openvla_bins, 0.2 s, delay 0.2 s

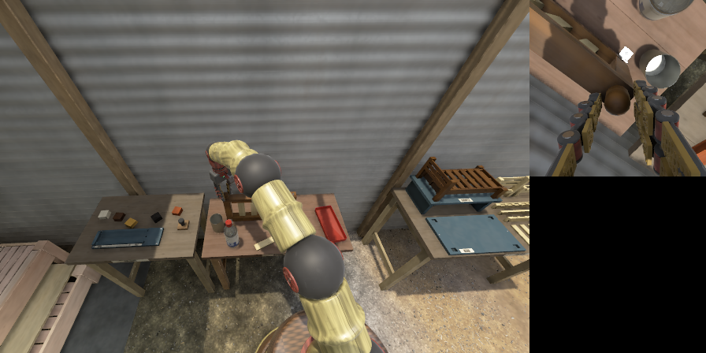R -200 86 1074, -1 68 73, -71 51 -48, 37. Camera 1082, 0 -68 -73

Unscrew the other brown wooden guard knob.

128 128 128 128 185 191 71
